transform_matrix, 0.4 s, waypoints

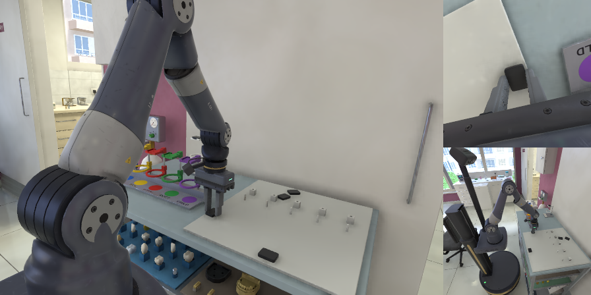R 460 32 24, 0 0 -100, 8 100 0, 29. Base. Camera -121 -366 383, 81 53 -24, 55 -83 4
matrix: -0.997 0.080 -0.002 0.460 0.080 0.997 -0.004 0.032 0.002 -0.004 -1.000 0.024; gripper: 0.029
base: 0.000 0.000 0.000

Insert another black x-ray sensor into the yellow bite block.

matrix: -0.997 0.071 -0.004 0.456 0.071 0.997 -0.002 0.037 0.004 -0.002 -1.000 0.074; gripper: 0.001
